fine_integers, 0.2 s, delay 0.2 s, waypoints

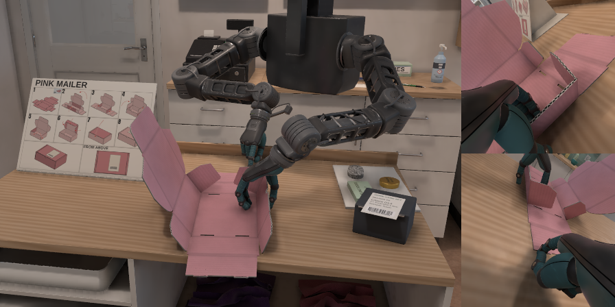R 415 70 11, -5 -1 -100, 98 18 -5, 0, tips 32 78 94, 29 109 121, 5 41 64, -10 38 59. L 651 264 18, -1 3 -100, -44 90 3, 40, tips 15 -19 125, 21 -74 125, 4 -74 125, -12 -75 122. Base. Camera 1523 909 547, -72 -61 -34, -65 76 0
41484,6990,1124,-19901,-23909,611,0,3240,7766,9439,2861,10935,12119,504,4056,6435,-992,3758,5885,65125,26364,1848,7107,-30532,-475,4003,1500,-1915,12460,2123,-7431,12515,410,-7404,12505,-1225,-7525,12150,0,0,0

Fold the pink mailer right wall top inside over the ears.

41764,7197,1025,-19976,-23802,685,0,3329,7813,9435,2884,11044,12083,509,3997,6516,-990,3761,5877,65128,26386,1850,7107,-30532,-477,4005,1476,-1919,12476,2144,-7389,12532,454,-7454,12501,-1228,-7534,12147,-4,-6,6
